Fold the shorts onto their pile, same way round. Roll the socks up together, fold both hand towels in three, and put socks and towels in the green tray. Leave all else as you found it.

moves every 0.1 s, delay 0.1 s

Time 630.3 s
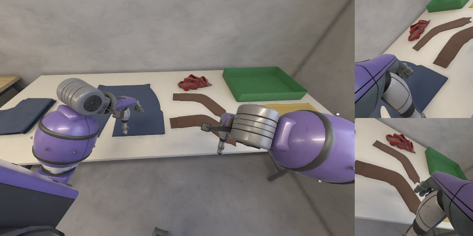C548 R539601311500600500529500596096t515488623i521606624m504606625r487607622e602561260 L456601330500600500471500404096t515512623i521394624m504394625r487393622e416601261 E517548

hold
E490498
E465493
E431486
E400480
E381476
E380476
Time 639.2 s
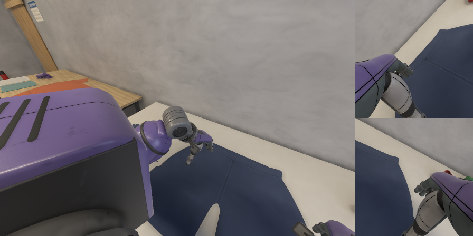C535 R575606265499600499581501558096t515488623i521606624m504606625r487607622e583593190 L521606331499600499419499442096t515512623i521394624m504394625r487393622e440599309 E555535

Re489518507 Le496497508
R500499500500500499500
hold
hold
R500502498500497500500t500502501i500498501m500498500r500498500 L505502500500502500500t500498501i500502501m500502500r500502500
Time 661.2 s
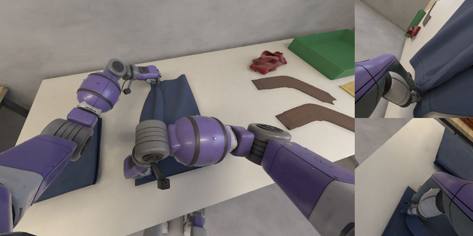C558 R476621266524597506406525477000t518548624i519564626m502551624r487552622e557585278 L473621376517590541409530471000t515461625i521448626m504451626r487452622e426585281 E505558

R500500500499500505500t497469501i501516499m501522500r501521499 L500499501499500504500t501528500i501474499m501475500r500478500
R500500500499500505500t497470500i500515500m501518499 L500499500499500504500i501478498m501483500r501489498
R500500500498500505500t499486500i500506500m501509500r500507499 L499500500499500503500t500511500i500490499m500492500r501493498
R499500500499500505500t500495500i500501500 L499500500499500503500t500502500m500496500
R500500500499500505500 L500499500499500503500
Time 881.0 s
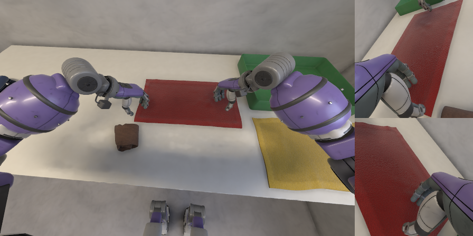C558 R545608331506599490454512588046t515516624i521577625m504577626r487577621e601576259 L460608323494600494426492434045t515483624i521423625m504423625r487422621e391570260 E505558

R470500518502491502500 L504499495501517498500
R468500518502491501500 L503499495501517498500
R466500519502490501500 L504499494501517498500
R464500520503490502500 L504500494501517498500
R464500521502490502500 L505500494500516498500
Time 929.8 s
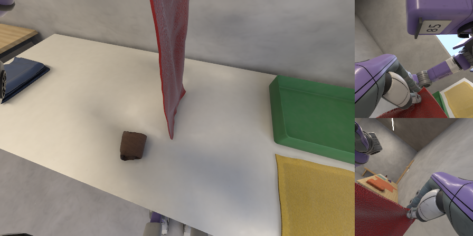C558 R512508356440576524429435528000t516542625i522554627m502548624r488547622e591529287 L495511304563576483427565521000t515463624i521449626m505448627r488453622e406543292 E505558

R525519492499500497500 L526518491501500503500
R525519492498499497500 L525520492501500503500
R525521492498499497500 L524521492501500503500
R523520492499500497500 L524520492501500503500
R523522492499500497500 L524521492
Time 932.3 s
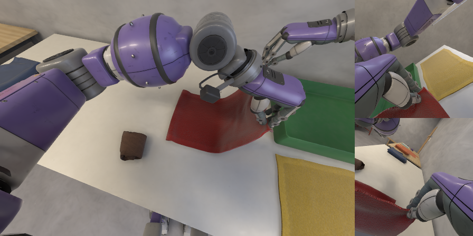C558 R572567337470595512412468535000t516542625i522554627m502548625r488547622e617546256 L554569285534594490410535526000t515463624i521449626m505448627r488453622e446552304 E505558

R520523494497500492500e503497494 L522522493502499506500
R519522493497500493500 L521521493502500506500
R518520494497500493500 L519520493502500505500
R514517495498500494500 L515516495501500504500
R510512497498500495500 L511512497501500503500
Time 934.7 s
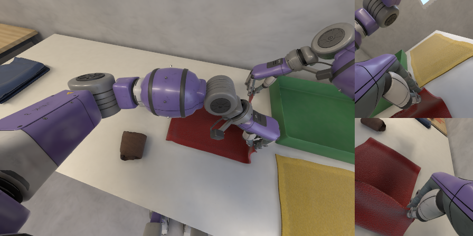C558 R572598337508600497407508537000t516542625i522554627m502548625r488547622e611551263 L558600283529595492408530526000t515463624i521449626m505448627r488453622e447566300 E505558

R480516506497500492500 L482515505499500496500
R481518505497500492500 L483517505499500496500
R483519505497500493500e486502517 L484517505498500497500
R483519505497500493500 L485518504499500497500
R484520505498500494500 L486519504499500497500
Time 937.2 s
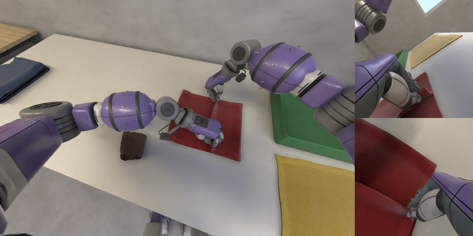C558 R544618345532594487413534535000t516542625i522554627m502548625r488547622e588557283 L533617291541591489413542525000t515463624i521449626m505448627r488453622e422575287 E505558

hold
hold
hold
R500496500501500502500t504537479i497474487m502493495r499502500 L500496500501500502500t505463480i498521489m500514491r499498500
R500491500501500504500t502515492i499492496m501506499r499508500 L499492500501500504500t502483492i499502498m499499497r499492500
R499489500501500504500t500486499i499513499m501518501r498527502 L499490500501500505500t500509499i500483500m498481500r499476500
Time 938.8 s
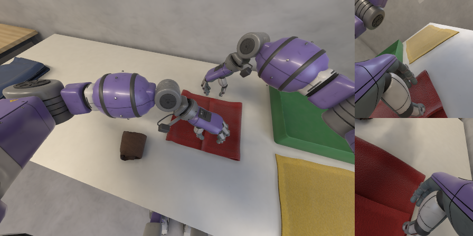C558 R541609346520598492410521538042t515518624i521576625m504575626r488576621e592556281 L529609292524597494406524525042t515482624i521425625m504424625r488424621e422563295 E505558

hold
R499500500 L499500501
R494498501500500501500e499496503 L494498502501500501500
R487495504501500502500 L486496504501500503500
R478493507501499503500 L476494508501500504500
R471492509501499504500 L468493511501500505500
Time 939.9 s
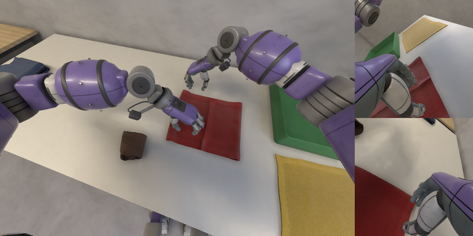C558 R519606352511599496408511537042t515518624i521576625m504575626r488576621e581556288 L506606299513599497404513525042t515482624i521425625m504424625r488424621e408555290 E505558

R469509509501499503500 L467509511501500504500
R474509507 L473509509
R482507505501500502500 L481507507500501502500
R491504503 L490504504
L498502501500500501500
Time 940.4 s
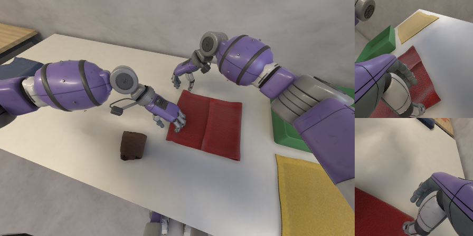C558 R506610356507600497407507536042t515518624i521576625m504575626r488576621e569558292 L492610304508600498404508526042t515482624i521425625m504424625r488424621e400554284 E505558

hold
hold
R500504500 L499503500
R499508500500499499500 L499508500
R499514501 L498514500500500499500
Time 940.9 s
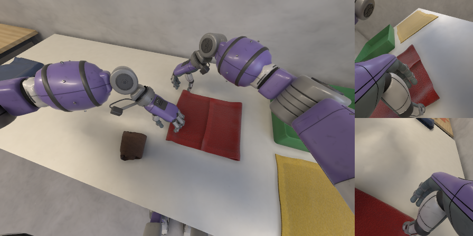C558 R506611356507600497407507536042t515518624i521576625m504575626r488576621e569559292 L491611304507600498404507526042t515482624i521425625m504424625r488424621e400554283 E505558

R499518501500499498500 L498517501500500498500
R499520500 L498519501
R498518500499499499500 L498519501500500499500
R499515500499499499500 L498516500500500499500e501504499
R499511500 L499511500
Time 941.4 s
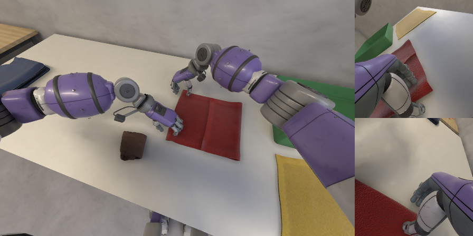C558 R505621356509600496406510534042t515518624i521576625m504575626r488576621e564563291 L490621304509600498404510526042t515482624i521425625m504424625r488424621e400558282 E505558

R500505500 L500504501500500499500
hold
L500501500
R500501501
hold
hold
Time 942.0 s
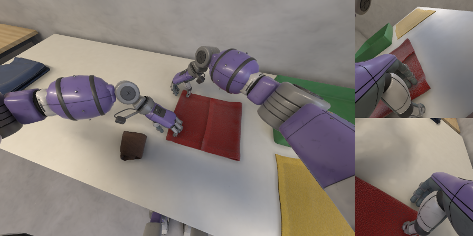C558 R505622357509600497406510533042t515518624i521575625m504575626r488576621e563563291 L490622304510599498404511526042t515482624i521425625m504424625r488424621e400559282 E505558

Rt500503500i500497500m499497500r500498500 L500501500500500501500t500498500i500502500m500502500r500502500
R501501500t500505500i500495500m500494500r500495500 Lt500496500i500504500m500504500r500505500
R501501500501500501500 L500501500500500501500t500496500
Rt500504500i500495500m500494500r500495500 L501501500500500501500t500496500i500504500m500504500r500505500
R500501500500500501500t500504500i500495500m500494500r500495500 L501501500500500502500t500496500i500504500m500504500r500504500
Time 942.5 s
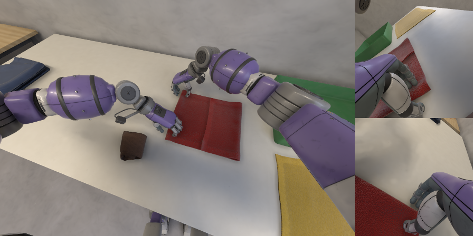C558 R505622357508600497406509534033t515522624i521571625m504569626r488571621e564564291 L490622304509600498404509526036t515479624i521428625m504427625r488429621e401558282 E505558

R500501500500500501500t500504500i500495500m500494500 Li500504500m500504500r500504500
R500501500501500502500t500504500i500495500m500494500r500495500 L500501500501500501500t500496500i500504500m500504500r500504500
Rt500505500i500495500m500494500r500496500 L500502500501500502500t500496500i500504500m500504500r500504500
R500501500500500501500t500505500i500495500m500494500r500495500 Li500504500m500504500r500504500
R500501500500500501500t500505500i500495500m500494500r500495500 Lt500496500i500504500m500504500r500504500
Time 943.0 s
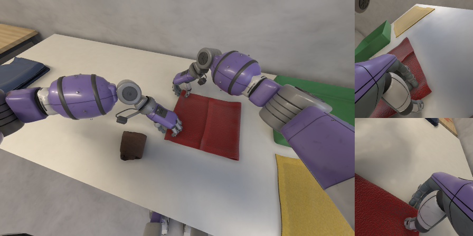C558 R505622357506600498406506534020t515527625i521564625m504560626r488564621e565564290 L491622304506600498404506526026t515474624i521433625m504433625r488435621e401558283 E505558

Rt500505500i500495500m500494500r500495500 L499502500500500501500t500496500i500504500m500504500r500505500
Rt500506500i500495500m500494500r500495500 Lt500496500i500505500m500504500r500505500
Rt500507500i500494500m500493499r500495500 Lt500496500i500505500m500504500r500505500
Rt500508499i500494500m500493499r500495500 Lt500496500i500505500m500504500r500505500
Rt500503499i500493500m500492499r500495500 Lt500495500i500506500m500504500r500505500
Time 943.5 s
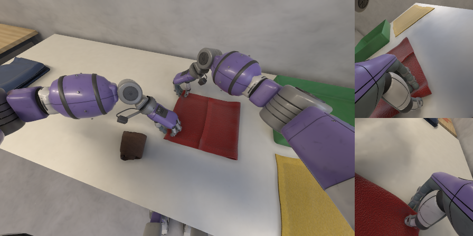C558 R505622357505600498406506534011t515529626i521557626m504554627r488557622e565564290 L491622304506600498404506526017t515470625i521438626m504437625r488441622e401558283 E505558

Ri500493499m500497498r500495500 L498503501t500495500i500506500m500505500r500505500
Ri500492498m500498498r500495500 Lt499494499i500507499m500505500r500506500
Rt501522494i499490496m501494497r500494500 Lt499493499i500508499m500505500r500506500
Rt503537486i498483492m501490495 Lt499493499i500507499m500505500r500506499
Rt506547476i497478487m501486492 Li500506500m500504501r500506499
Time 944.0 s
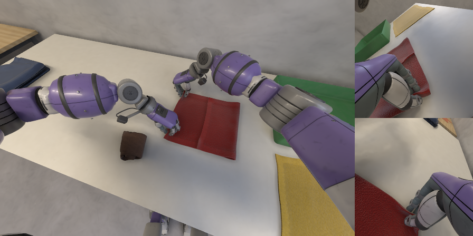C558 R505622357505600498406506534005t515530625i521550626m504550625r488550622e565564290 L491622304506600498404506526007t515466625i521445626m504443625r487448622e401558283 E505558

Ri498477487m501486492 Lt500498499i500501499m500505500
Ri498476487 Lt500498499m500505500
Rt505542477 Lm500506499
Rm501485492 Lt500496499i500501500m500501500
Rt505542477i497475487 Lt501486496i500506498m500502498
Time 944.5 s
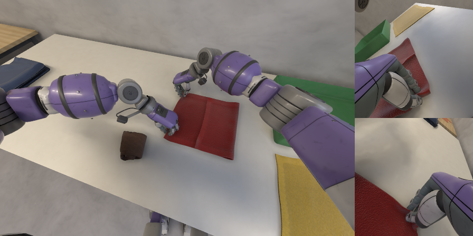C558 R505622357505600498406506534001t516535625i521552626m504550626r487548622e565564290 L491622304506600499404506526004t515467625i521447625m504449626r487453622e401558283 E505558

Lt503471488i499514494m500506496
R501500500500500501500t505543477 L499501500500500501500t505459479i498522489m501511494
R503495499i497475487m501485492 L501496499t506459477i498523488m501511494
R505489499501500502500e514495499 L504489498501500502500
R508482498502500503500i497474487e519494498 L507482498501499503500m500512494
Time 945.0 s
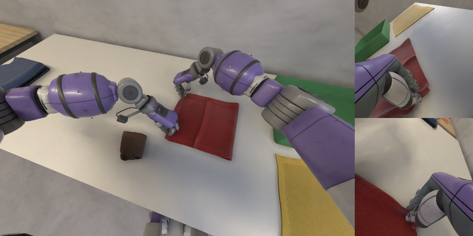C558 R506620356504600498406505534001t516535625i521551626m504549626r487548622e566564290 L491621304505600499404505526000t516463624i521448625m505449625r487453622e402557283 E505558

R511478497502500504500e521495495 L510478497501500504500i498524488
R513476496501500505500 L512477496501500504500t505460478
R515478496501500505500t506544476 L514478495501500504500i498525488m501512494
R516480495502500505500 L515480494500500504500t506459477
R518481494502500505500 L517481494501500503500i498525487
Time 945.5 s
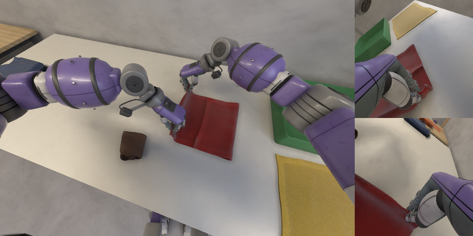C558 R512609354497600502406496534000t515534625i521550626m504549626r488547622e577562287 L497609302498600501403498526000t515463624i521448626m504450625r487453621e405553288 E505558

R521482493501500504500 L519482493501500503500
R523483493501500504500 L521483492501500504500e521489516
R525486493501500504500 L523485492501500504500m501512493e524489517
R526489492501500505500 L524489492501500504500
R526494492501500504500 L524494492501500503500
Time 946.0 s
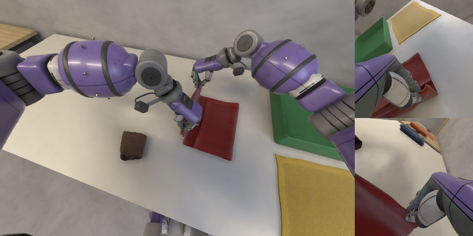C558 R524600350488599504407487534000t515534625i521550626m504549626r488547622e591561280 L509600298490599503404490526000t516463624i521448626m502451624r487453621e418548298 E505558

R526495493502500504500 L524496492501500503500t505458476i497525487m503511494
R527497492502500504500i497474486 L525497491501500503500
R528498491502500505500 L525498491501500504500
R528499491501500505500e518499482 L525499491501500504500
R528500492501500504500 L526500491500500504500
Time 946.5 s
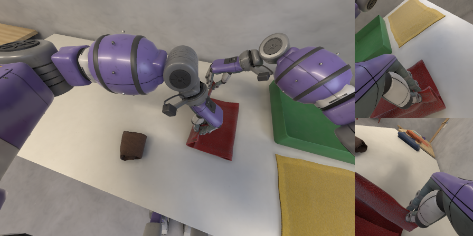C558 R537598346481598507408479533000t516534625i521550626m504549626r488547622e599562272 L520599295484599505405484525000t516463624i522449626m506451625r487453621e430547303 E505558

R527502493502500504500 L525502492501500503500
R527506492502500504500 L525505491501500503500
R527509492502500505500 L524509491501500503500e531499503
R526513492501500505500 L523513491501500504500
R525516493501500505500 L522515492501500504500
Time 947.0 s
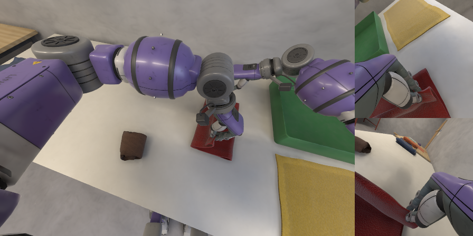C558 R550601342473596510410471532000t516535625i522550626m504550627r488547622e606563263 L533601290478597506406477525000t516463624i522449626m506451625r487453621e447546306 E505558

R522517494502500504500 L520517493501500504500
R520519495502500505500 L518518494501500504500
R517521495502500505500 L515520494501500504500
R515522496502500505500 L513522495501500504500
R512520497502500504500 L510521496501500503500
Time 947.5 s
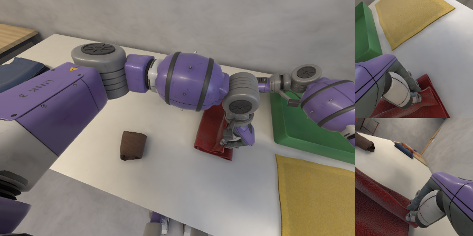C558 R561611338464592513413461531000t516535625i522551626m504550627r488547622e608568256 L543611287470595508408468525000t516463624i522449626m506451625r487453621e464550304 E505558

R508518498501500503500 L507518497501500502500
R505512499501500502500 L504512498501500502500
L502506499
R501502501
hold
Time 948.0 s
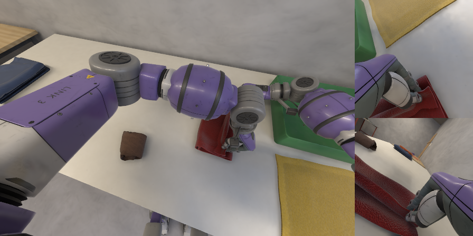C558 R563616337460591514415458531000t516535625i522551626m504550627r488547622e607571255 L545616286467594509409465524000t516463624i522449626m506451625r487453621e468553303 E505558

hold
R498498502 L497497501499500499500
R494494503500500498500 L494493501499500498500
R490490504499500497500e503492505 L490490502499500497500
R487487505499500496500 L488488504499500496500
R485485507499500496500 L485486505499500495500
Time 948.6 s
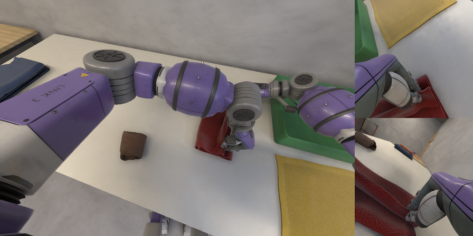C558 R560613338463592513413461531000t516535625i522551626m504550627r488547622e607568256 L543613287470595508408469525000t516463624i522449626m506451625r487453621e462551304 E505558

R482485507498500495500 L484485505498500495500e474493504
R480486507498500495500 L482487505498500495500e473493503
R479487508499500495500 L481488506498500495500
R477487509498500494500 L478488507498499494500
R475487509498501494500 L475488508498499494500
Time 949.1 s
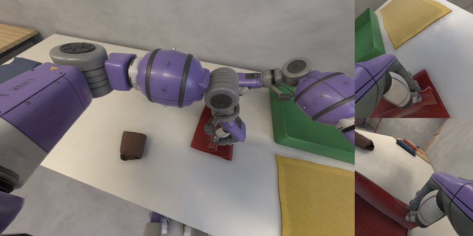C558 R550606341472595510410470532000t516535625i522550626m504550627r488547622e605565263 L534606290480598506406479525000t516463624i522449626m506451625r487453621e446549305 E505558

R478489508498500495500 L478490507498500495500
R485493506499500496500 L484494505499500497500
R498500502500500499500 L497500500500500500500
R509506498502500503500 L509506496501500504500
R518513495503500506500 L519512493502500507500
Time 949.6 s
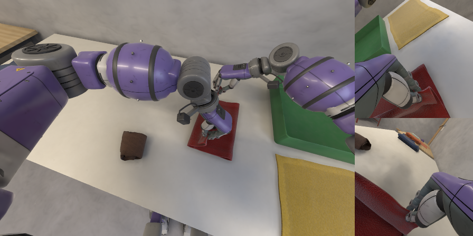C558 R544603344477597508409476533000t516535625i522550626m504550627r488547622e604564266 L527603292485599504404485525000t516463624i522448626m506451625r487453621e440549304 E505558

R522516494503500508500 L522515493502500508500
R521517494503500508500 L521517493502500508500
R517518495503500507500 L517517494502500507500
R514518496502500506500 L514517495502500506500
R512518497502500505500 L512517495502500505500
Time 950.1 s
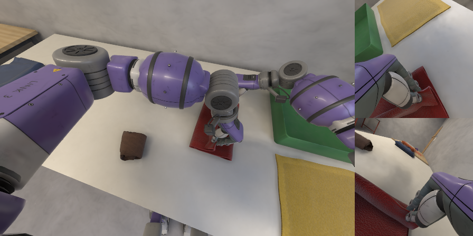C558 R552611341465593512412463531000t516535625i522551626m504550627r488547622e605570259 L536611290472596507407471525000t516463624i522449626m506451625r487453621e456551305 E505558

R510515498502500504500e500505496 L510515496502500504500e519502498
R507511498e500503497 L507512497501500503500
R504506499501501501500e500502498
R501503500 L501503499
hold
